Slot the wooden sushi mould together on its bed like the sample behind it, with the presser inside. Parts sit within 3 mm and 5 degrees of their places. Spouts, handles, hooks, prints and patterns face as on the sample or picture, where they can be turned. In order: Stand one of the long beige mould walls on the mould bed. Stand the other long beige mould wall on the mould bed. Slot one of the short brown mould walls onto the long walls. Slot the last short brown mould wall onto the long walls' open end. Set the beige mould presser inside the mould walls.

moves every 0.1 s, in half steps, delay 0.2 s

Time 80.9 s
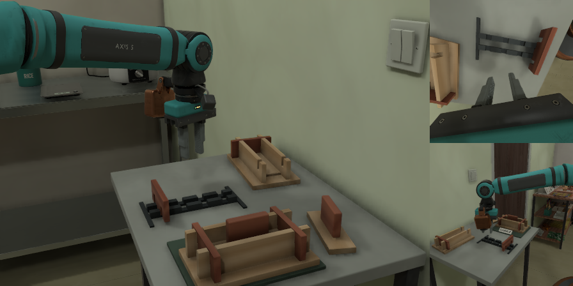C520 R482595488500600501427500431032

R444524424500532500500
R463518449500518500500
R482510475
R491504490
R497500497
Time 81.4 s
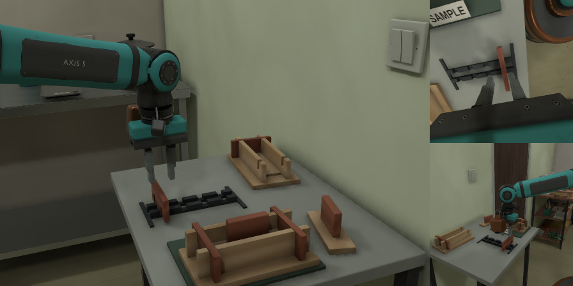C520 R467600467500600501407500462032

hold
hold
R498516499500502500500
R498536499
R498552499498502499500
R499550497
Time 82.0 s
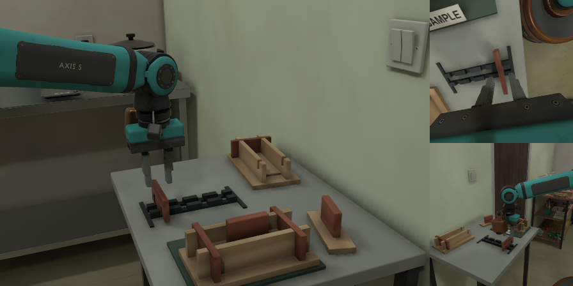C520 R465602465500600501407500464032

R499532497
hold
hold
hold
R498498499500500500468
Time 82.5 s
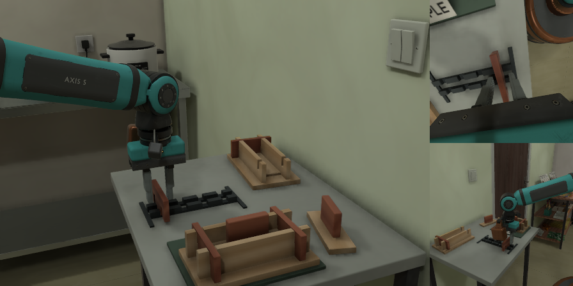C520 R465611465500600500406500465032

hold
hold
hold
R499494497
R499478497
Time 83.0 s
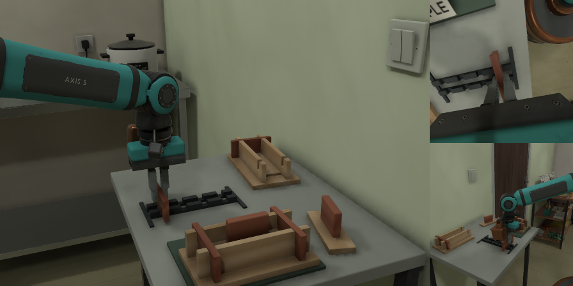C520 R465611466500600500406500465010

R504458500500496500500
R527438514500484500500
R557430530499468502500
R584438548498452504500
R599452554498440504500
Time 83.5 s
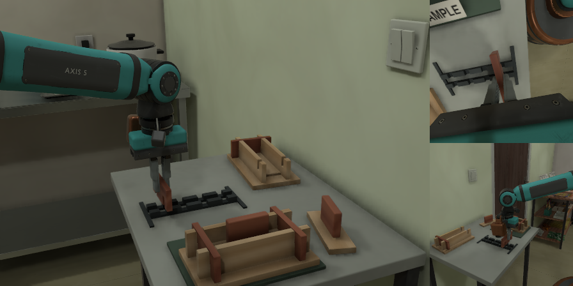C520 R468604467500600500408500460010

R602466556498430503500
R601474555496424502500
R598478552496422502500
R597482553496422501500
R598482551497422502500
